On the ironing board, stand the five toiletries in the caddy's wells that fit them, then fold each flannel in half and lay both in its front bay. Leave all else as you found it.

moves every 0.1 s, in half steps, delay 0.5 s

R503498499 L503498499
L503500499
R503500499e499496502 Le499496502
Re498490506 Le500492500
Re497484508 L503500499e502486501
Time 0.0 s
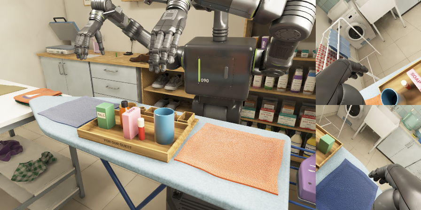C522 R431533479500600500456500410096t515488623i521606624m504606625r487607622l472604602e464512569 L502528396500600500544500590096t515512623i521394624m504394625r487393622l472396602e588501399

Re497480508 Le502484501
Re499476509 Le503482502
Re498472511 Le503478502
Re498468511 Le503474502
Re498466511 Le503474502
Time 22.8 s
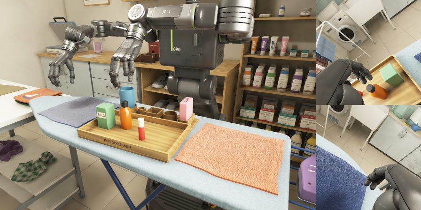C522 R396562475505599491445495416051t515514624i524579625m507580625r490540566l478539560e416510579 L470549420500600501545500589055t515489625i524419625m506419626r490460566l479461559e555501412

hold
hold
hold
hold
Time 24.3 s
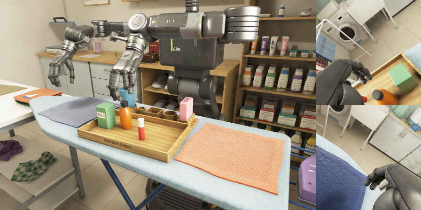C522 R396562475505599491445495416051t515514624i524579625m507580625r490540566l478539560e416510579 L470556413500600500545500589055t515488625i524419625m506419625r490460566l479461559e558506410

L502520501t500496500i500505500m500504500
Lt500496500i500505500m500504500
Lt500496500i500505500m500504500
L504498500t500496500i500505500m500504500
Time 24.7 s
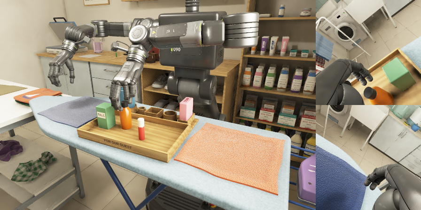C522 R396562475505599491445495416051t515514624i524579625m507580625r490540566l478539560e416510579 L470567413499600500545500589045t515483625i524424625m506423625r490460566l479461559e558511410

Lt500501500i500503500m500499500
Lt500494498i499502499m500502499r500500499l501500499
Lt501488498i499504499m500504499r500500497l501500497
Lt501486498i499505499m500505499
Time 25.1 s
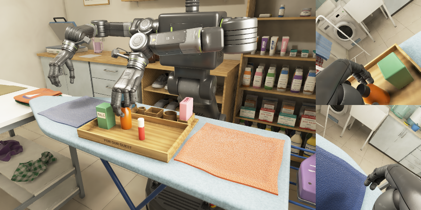C522 R396562475505599491445495416051t515514624i524579625m507580625r490540566l478539560e416510579 L470570413499600500545500589035t515479625i524429626m506428625r490460567l478461560e557512410

Lt501488498i499506499r500500497l501500497
L502492501t501487497i499508498m500507498r500500497
L504480500r500500497l500500498
L516462504r500500497l500500498
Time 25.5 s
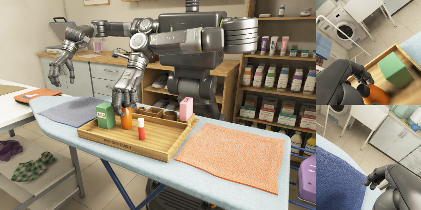C522 R396562475505599491445495416051t515514624i524579625m507580625r490540566l478539560e416510579 L470570413499600500545500589033t515477624i524431625m506429625r490460565l479461559e558513410

L536446513m500507498r500500497l500500498
L564450525t501486497l500499498e544466488
L591470535r500499497l500499498e562476484
L605488541l500499498e568488485
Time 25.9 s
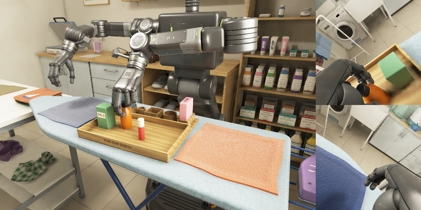C522 R396562475505599491445495416051t515514624i524579625m507580625r490540566l478539560e416510579 L470568413499600500545500589032t515477624i524431625m506429625r490460562l479461556e558512410

L611496544e574494487
L605498541r499499499l500499499
L599500540
L579506531
